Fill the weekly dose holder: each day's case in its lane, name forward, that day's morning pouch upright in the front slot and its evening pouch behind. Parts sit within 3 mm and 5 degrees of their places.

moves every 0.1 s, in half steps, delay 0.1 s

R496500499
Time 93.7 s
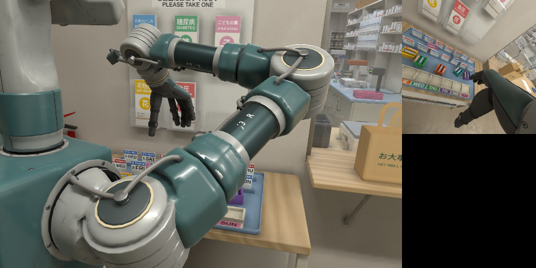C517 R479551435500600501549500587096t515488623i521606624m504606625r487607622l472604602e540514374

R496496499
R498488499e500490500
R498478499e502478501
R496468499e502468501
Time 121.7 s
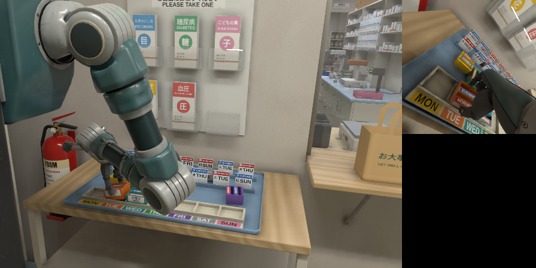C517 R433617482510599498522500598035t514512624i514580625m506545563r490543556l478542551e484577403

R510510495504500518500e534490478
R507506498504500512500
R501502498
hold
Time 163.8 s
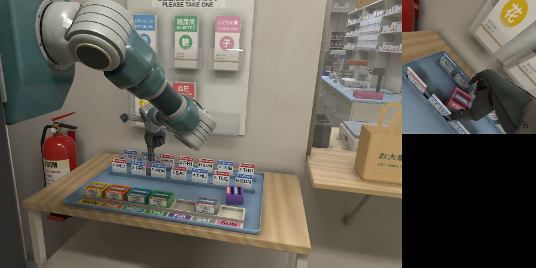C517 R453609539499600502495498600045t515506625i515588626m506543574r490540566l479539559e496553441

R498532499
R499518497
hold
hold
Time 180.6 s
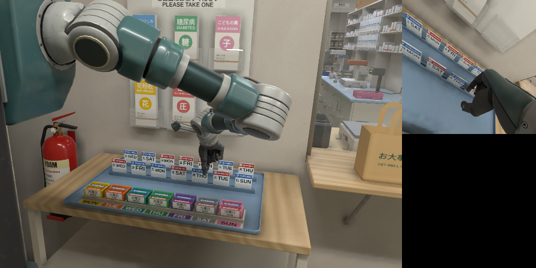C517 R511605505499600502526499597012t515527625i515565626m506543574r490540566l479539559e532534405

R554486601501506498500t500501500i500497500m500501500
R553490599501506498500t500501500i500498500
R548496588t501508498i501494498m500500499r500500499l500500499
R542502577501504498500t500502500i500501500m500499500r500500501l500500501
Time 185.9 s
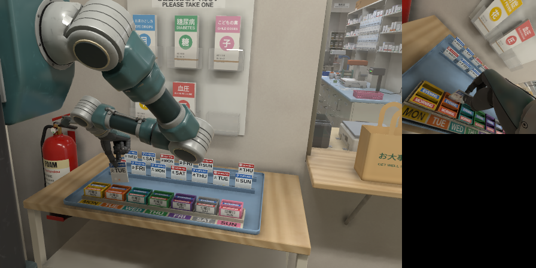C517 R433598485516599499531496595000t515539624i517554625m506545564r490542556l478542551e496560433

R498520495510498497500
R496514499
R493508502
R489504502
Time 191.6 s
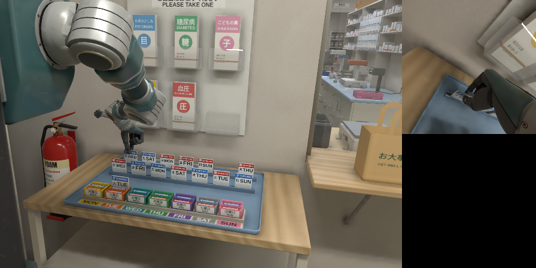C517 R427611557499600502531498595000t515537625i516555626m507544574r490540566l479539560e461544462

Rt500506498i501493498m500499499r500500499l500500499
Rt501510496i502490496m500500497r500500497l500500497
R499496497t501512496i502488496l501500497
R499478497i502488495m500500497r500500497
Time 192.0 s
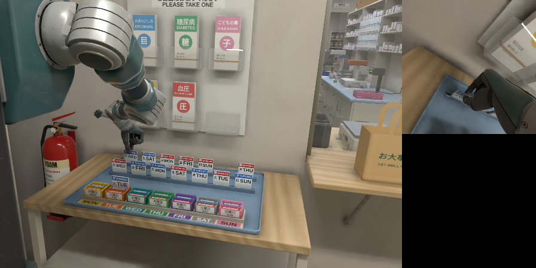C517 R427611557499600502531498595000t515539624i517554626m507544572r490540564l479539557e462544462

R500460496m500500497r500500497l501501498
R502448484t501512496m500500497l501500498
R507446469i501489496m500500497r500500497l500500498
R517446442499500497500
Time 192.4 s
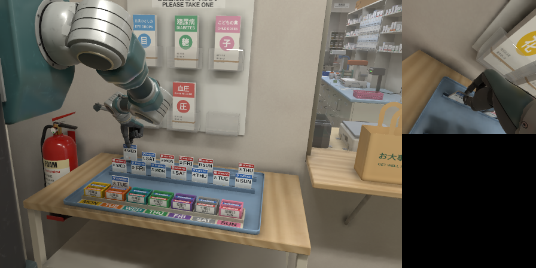C517 R428601554499600502531498595000t515539624i517553625m507544568r490540561l479540555e470543461

R524448417498500495500m500500497r500501497l500500498e583506473
R530452396498500493500e590506465
R534458385496500492500m500500497r500501498l500501498e586506459
R536466381496500492500e579508455
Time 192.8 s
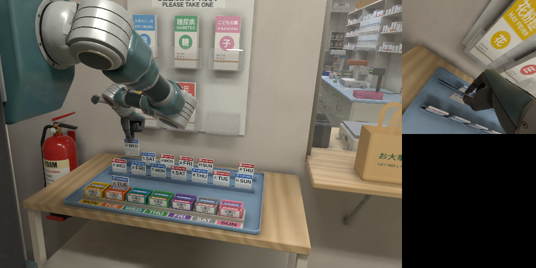C517 R435591534504600502531497595000t515539624i516554626m507544565r490541558l479540553e488545453

R533472382496500492500e569506453
R534482380496500492500t502511496m500501499r500501499l500501499e563504451
R534488380496500492500
R534496380495500490500
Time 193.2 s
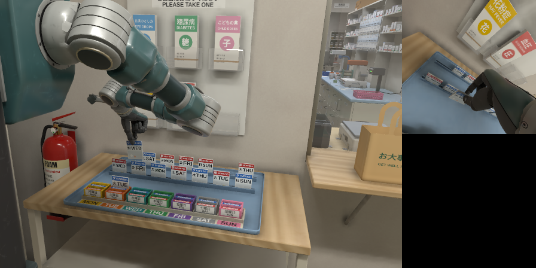C517 R442587512509600501531496595000t515539624i516554626m507545563r490541557l478541552e500546445

R533500384495500490500r500501499
R529508393496500492500e546502447
R526518407496500494500e540500451
R519530432e526504459
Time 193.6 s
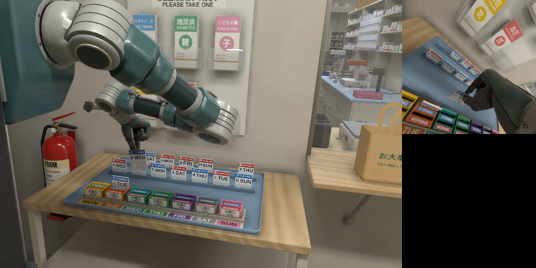C517 R449587488514599499531496595000t515539624i516554626m507545563r490542556l478542551e510547433

R510540457497500497500e514508469
R503542480
R500538494
R499524497
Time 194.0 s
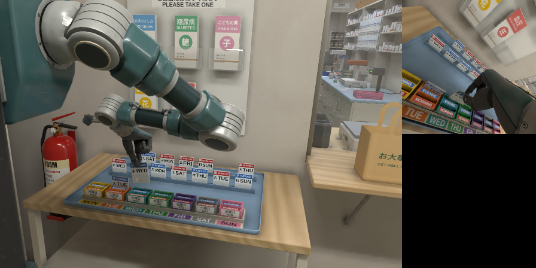C517 R452595481516599498531497595000t515539624i516554626m507545563r490542556l478542551e514549426

hold
hold
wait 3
R497498501
hold
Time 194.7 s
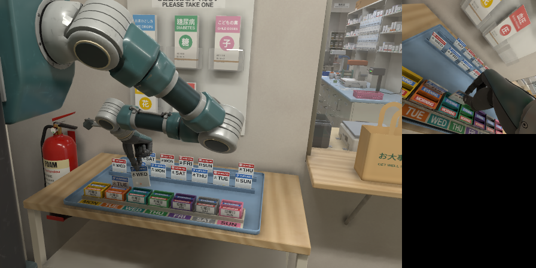C517 R452597481516599498531497595000t515539624i516554626m507545563r490542556l478542551e513549425

hold
hold
R496510499507498498500
R497518497512496496500
R498518495
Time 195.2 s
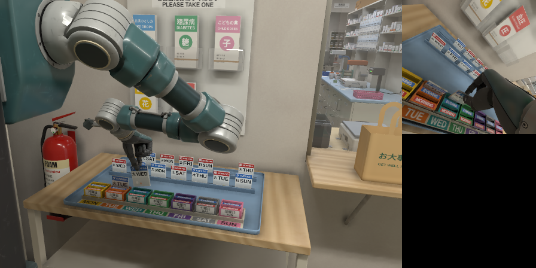C517 R452598481516599500530495595000t515539624i516554626m507545563r490542556l478542551e513550425

R497514497
R491508501
R489504502502500501500
R496504500504500508500
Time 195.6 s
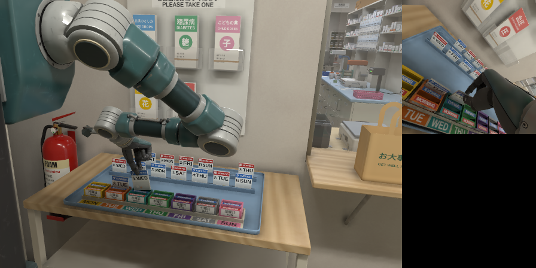C517 R451601481517598503529492595000t515539624i516554626m507545563r490542556l478542551e512552424

R506508496503500516500
R515516495504500518500
R515524493504500518500
R512528496503500514500
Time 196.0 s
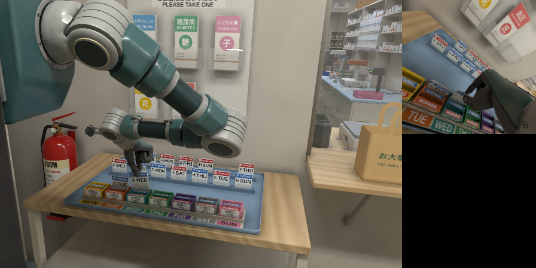C517 R452604481507600506530492595000t515539624i516554626m507545563r490542556l478542551e518550417

R510528497503500510500e515490482
R503516499
hold
hold
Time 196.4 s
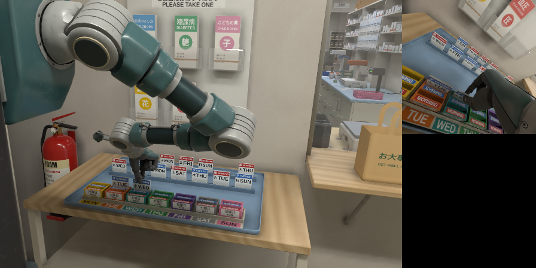C517 R454609481501600507530493595000t515539624i516554626m507545563r490542556l478542551e519549415

hold
R499500497t501505499i501494498
R498502499t500501500i500499500
Rt500499500i500501500
Rt500499500i500502500
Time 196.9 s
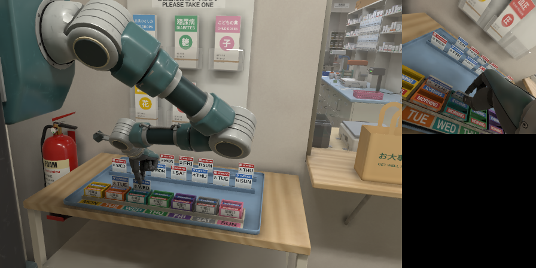C517 R454609481501600507530493595000t515538624i516555626m507545563r490542556l478542551e519549415

R499496497t500498500
R499492497t500497500i499503500
R498484499t500496500i499504500
R497478501t500498500i499504500m500498503r500500503l500499501
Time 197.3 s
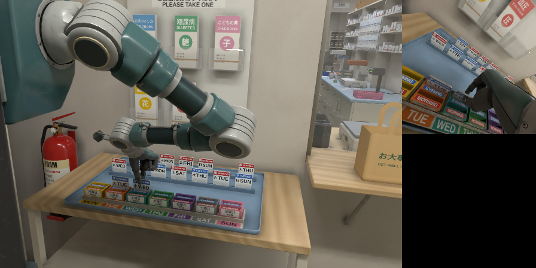C517 R454608481501600507530493595001t515535624i516557626m507545563r490542556l478542551e520548415

R500474513m500499503r500499504l501498505
R504476529t500499500i500502500m500499507r500498508l500499504
R508482559497500501500t500498500i500503500l500499503
R512488588r500499504l500500502e492484544
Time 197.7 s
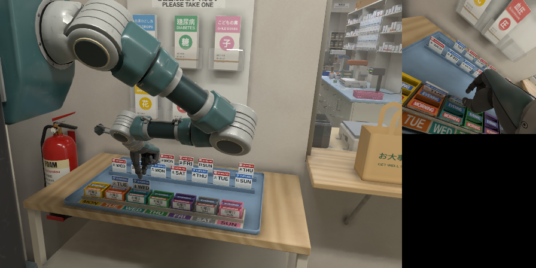C517 R455603485501600507530493595004t515533624i516561626m507543569r490540562l478540555e520546419

R518494611496500500500t500498500m499500502r500500502
R521498621496500500500m499500502l501500502
R519502614497502501500m500500502
R517508598497502501500m500500502r500500501l500500502e471492549
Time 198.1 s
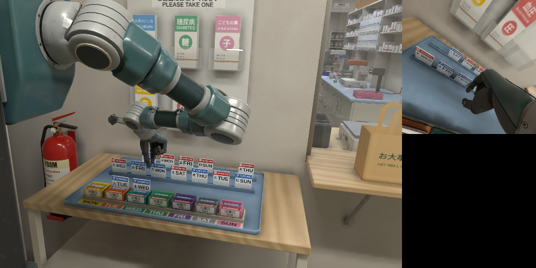C517 R459602506500600504530497595007t515531624i516563626m506543572r490540565l478540557e516544428

R513516569m500500502
R508520541
R502514518
R499504504
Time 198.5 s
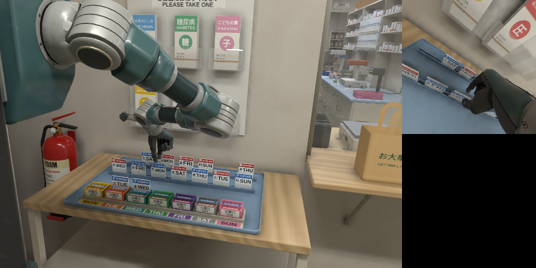C517 R462606523499600502531498595007t515531624i516563626m506543574r490540566l478540559e510544436

hold
hold
hold
hold
hold
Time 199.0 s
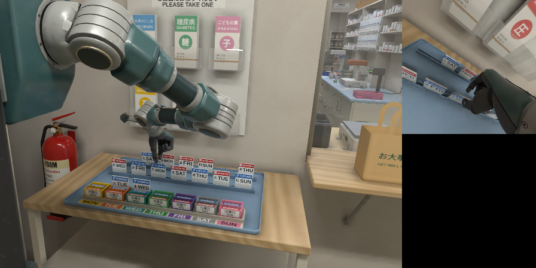C517 R462606523499600502531498595007t515531624i516563626m506543574r490540566l478540559e510544436

R497500497
hold
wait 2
R498512499
R498524499t500502500i500498500
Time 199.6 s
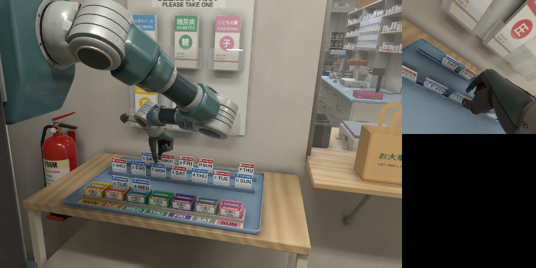C517 R462606523499600503531498595007t515531624i516563626m506543574r490540566l478540559e510544436

R498526499t501504499i501494498m500500499r500500499
R498520499t500502500i500496500m500501500r499500500
R498512499500500500500t500504500i500495500
Rm500500501
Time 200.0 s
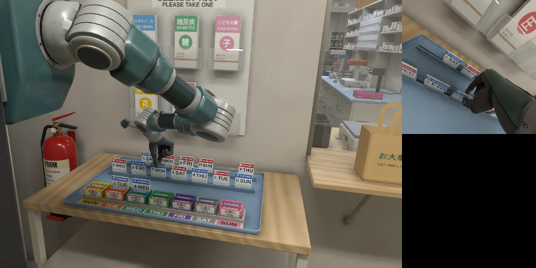C517 R462611523499600502531498595002t515534624i516559626m506544574r490540566l478540559e509546436

Rt500504500i501494500l501499501
Rt500504500i501495500
Rt500504500i501495499
Rt500503499m500500499
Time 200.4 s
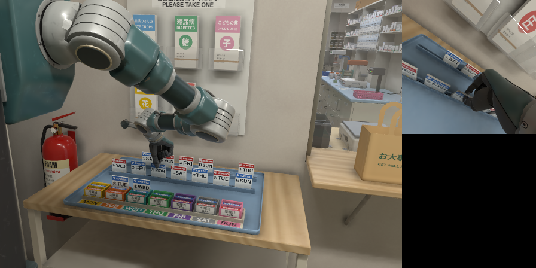C517 R462612523499600502531498595000t515537625i516554626m506544575r490540566l479539560e508547436

Rt501507497i501492497m500500497r500501498l500501498
Rt501511495i502488495r501500497l501500497
Rt501511496m500500497l501500497
R499494497t501512496m500500497r500500497l501500497
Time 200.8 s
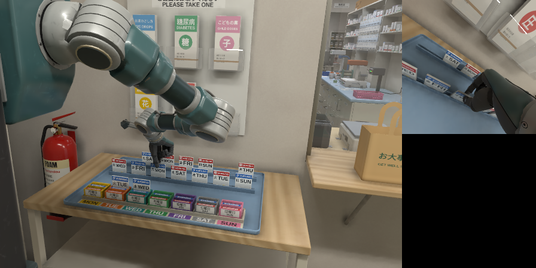C517 R462612523499600502531498595000t515538624i517553625m506544572r490540564l479539558e508547436

R499470497m500500497r500500497
R495442496m500500497r500500497l500500498e516474508
R485424490t501511497m500500497r500500497l500500498
R472420479499500497500
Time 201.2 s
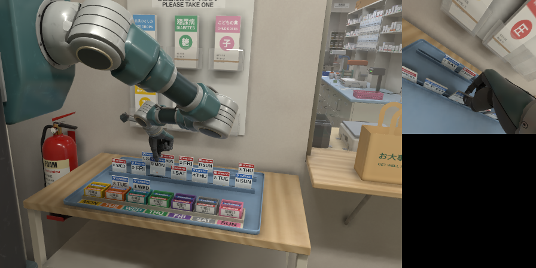C517 R461601522499600503531498595000t515538624i517553625m506544568r491540560l479539554e511543437

R446430463498500493500m500500497r500501497l500501498
R421442447497500490500
R401458433497498490500t502511496m500500497l500501498
R392470423496500488500m500501498r499501499e445516539
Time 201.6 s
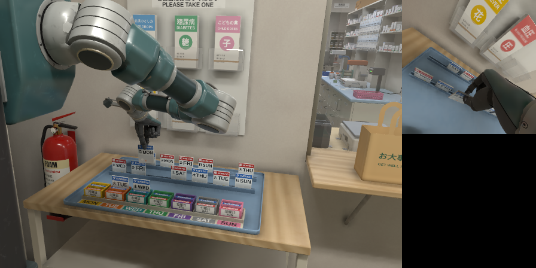C517 R446589512505600501531497595000t515538624i517553625m506544564r491541558l479540552e507543441

R387482419496500488500e428520544
R388488422496500488500e417526539
R399498428497500490500r500501499l500501499e416530531
R412506437497500490500e421528524
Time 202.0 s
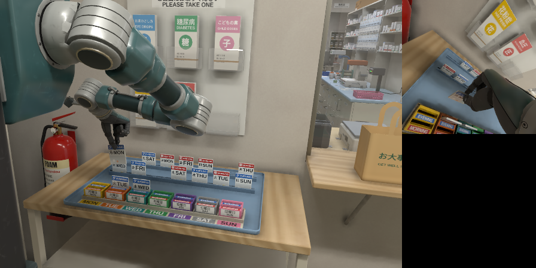C517 R424586496513599499531497595000t515538624i517553625m506545563r490542557l478541551e490548450

R436518453e440522512
R460530470498500495500
R483546487499500497500
R495554496
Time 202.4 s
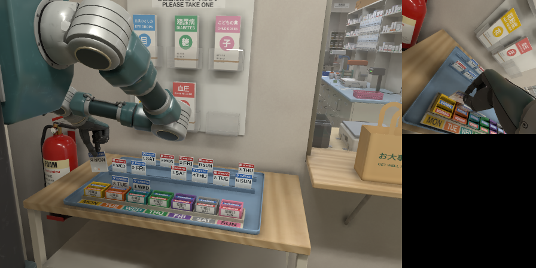C517 R415592489516599498531497595000t515538624i517553625m506545563r490542556l478542551e481553450

R500536500
hold
hold
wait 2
R497510497504500500500
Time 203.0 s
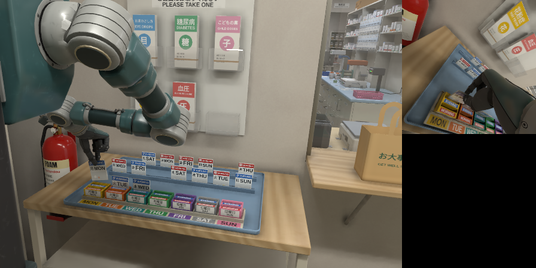C517 R415597489516599498531497595000t515538624i517553625m506545563r490542556l478542551e481554449

R495520496509502499500
R497520497
R496514499
R492508499
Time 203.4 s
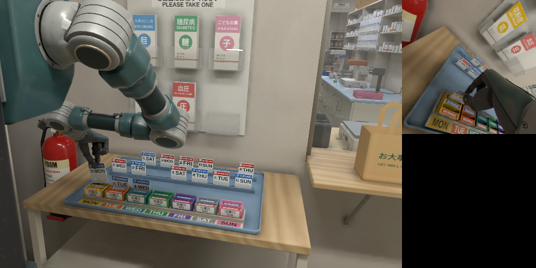C517 R415600489516599502531493595000t515538624i517553625m506545563r490542556l478542551e481556448

R487504500
R494504498502500507500
R505508498504500517500
R515516495505500521500e544500478
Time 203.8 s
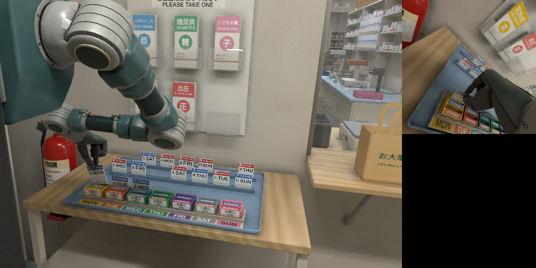C517 R413602489513599502532494595000t515538624i517553625m506545563r490542556l478542551e482557446

R517526494504498518500
R514530497503498514500
R510528497501500509500
R503516499500500504500
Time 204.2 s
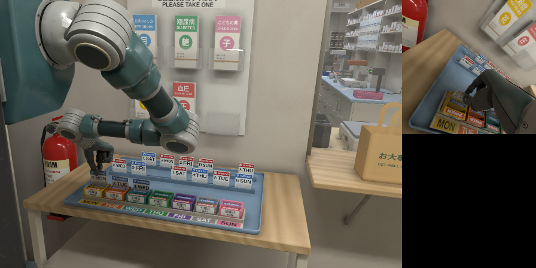C517 R416607489501600505531495595000t515538624i517553625m506545563r490542556l478542551e489557442

hold
hold
R499500497t503511496r500501500
Rt502508497i501492497
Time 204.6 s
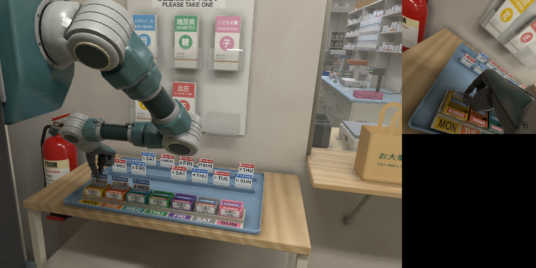C517 R417609489499600505531495595000t515538624i517553625m506545563r490542556l478542551e490558440

Rt500503499i500497499
R498502499t499500500i500501500r500499500
Rt500499500i500501500
R498498499t500498500i500502500
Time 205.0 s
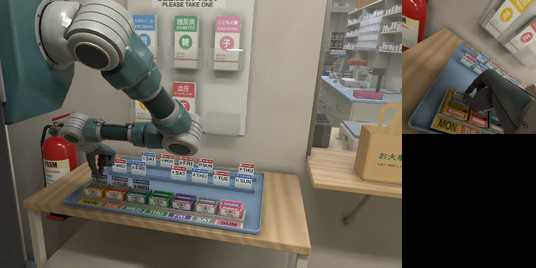C517 R417609489499600505532495595000t515537624i517555626m506545563r490542556l478542551e490558440

R499494497t500497500i500502500
R499490497t500496500i500504500
R497484497t500498500i499504500m500500502r500499502l500499501
R497476501m500499505r500497503l500499503
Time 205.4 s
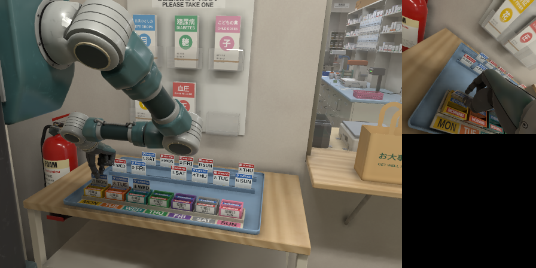C517 R417608488499600505532495595002t515534624i517558626m506545563r490542556l478542551e490558441

R497474514i499502500m500499503r500499506l501498506
R501476530t500498501i499503500m500499506
R505482560m500500505r500500503l500500502e497476526
R507486590498500499500t500498500m500500505r500500502l500500502e493470536
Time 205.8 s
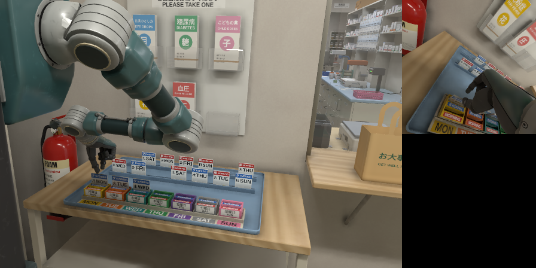C517 R417603492499600505532496595004t515533624i516561626m506543568r490540562l479539556e490556442

R509494612r500500502e483470539
R511498624497500501500m500500502r500500502e477472538
R512504617m500500502r500500502l500500502e472474536
R510510600e467480530
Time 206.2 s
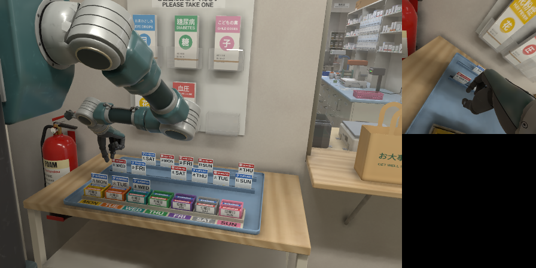C517 R420602514499600503531497595007t515531624i515563626m506543573r490540564l478539558e487550450

R506516570500500500500
R503520544
R501516520
hold
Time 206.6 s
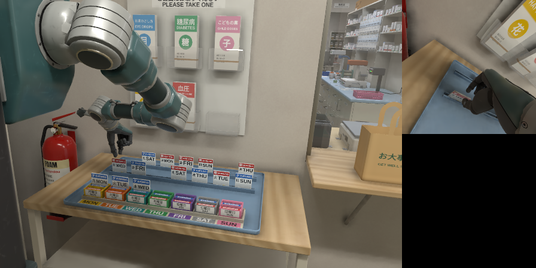C517 R421605532499600502531499595007t515531624i515563626m507543574r490540566l478539559e480547455

hold
hold
R497512497
R497524497500498500500t500502500i500498500
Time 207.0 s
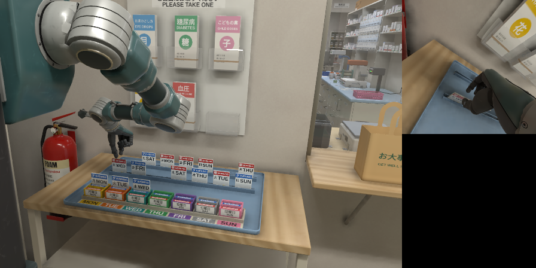C517 R422606532499600502531498595007t515531624i515563626m507543574r490540566l478539559e480548455

R497528497t501504499i501495499m500500499
R499522497t500502500i500497500m499500500
R499514497t500504500i501495500
hold
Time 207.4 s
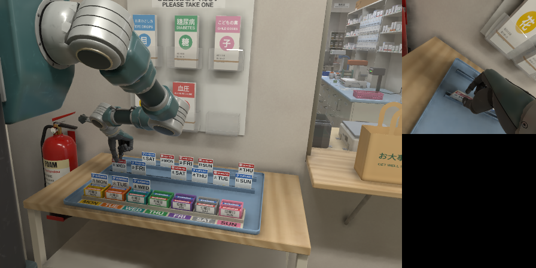C517 R422611532499600502531498595002t515534624i516559625m506543574r490540566l478539559e479549454

Rt500504500i501494500
Rt500504500i500495500m501500500
Rt500504500i500495499
Rt500502499
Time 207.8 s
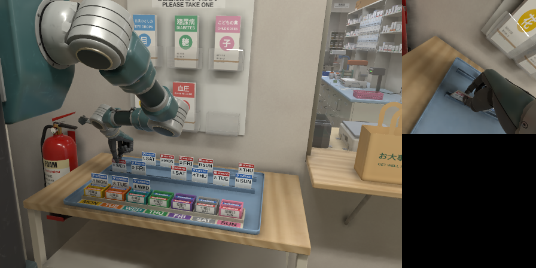C517 R422612532499600502531498595000t515537625i516554626m506543574r490540566l478539559e479549454

Rt501507498i502492497m500500498r500501498l501500499
Rt501511496i502488495m500500497r500500497l501500497
Rm500500497
R499494497t501512496m500500497r500500497l501500497
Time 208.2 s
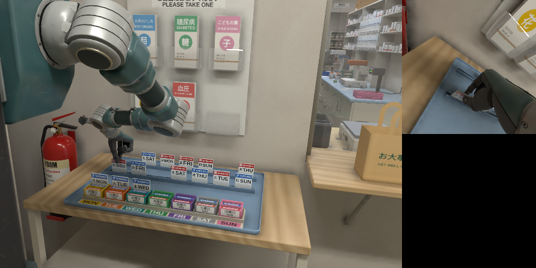C517 R422612532499600502531498595000t515537624i517553626m506543572r490540564l479540558e479549454

R497468497m500500497r500500497
R496440499i502488496m500500497l500500498e514476514
R500422496m500500497r500500497l500500498e519468518
R504416489
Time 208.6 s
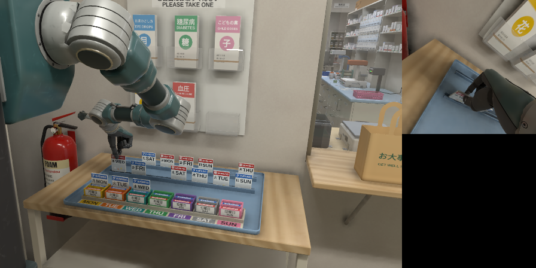C517 R422603531499600502531498595000t515538624i516553626m507544568r491540560l479540555e482545456

R512422468499500497500m500500497r500501497l500501498
R523434444498500495500
R536448420499500491500m500500497l500501498
R548462400497500490500m500501498r499501499e565490469
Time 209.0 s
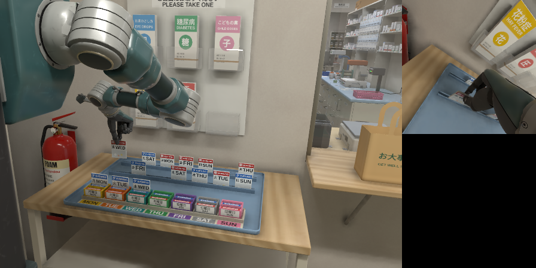C517 R425589525500600502531498595000t515538624i516553626m507544565r491541557l479540552e488542455

R555478388495500490500e570492460
R556486384495500490500e566496454
R555498382496500488500m500501499r500502499l500501500e562502448
R554504384496500488500e557502444
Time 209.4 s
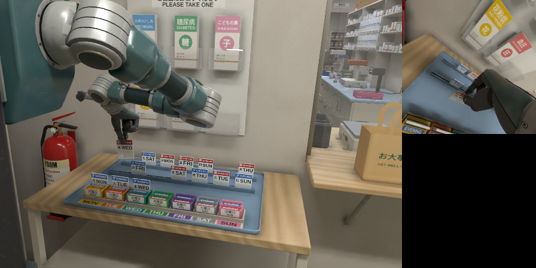C517 R436583502507600501530497595000t515538624i516553626m507544563r490541557l479541551e503541447

R549514392497500490500e551502444
R543524407496502492500e544504446
R531536433496502494500e529508455
R517544459498500495500e517510466
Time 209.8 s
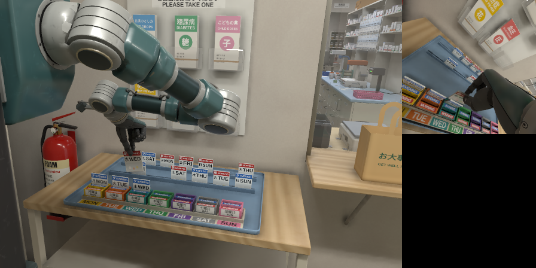C517 R448586480514599499531497595000t515538624i516553626m507545562r490543556l478542551e513542435

R505550481e507512477
R501550492e502512484
R499532497
hold
